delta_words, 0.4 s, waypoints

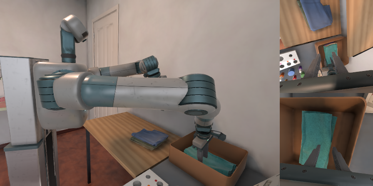R 370 481 673, 21 95 23, -73 31 -61, 45. L 155 213 758, 40 90 15, 70 -41 58, 43. Base. Camera 564, 1 19 98, 100 -4 0

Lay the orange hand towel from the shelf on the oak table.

R right 13 up 80 away 12 tipnear 2 tipleft 3 L right 0 B500500500
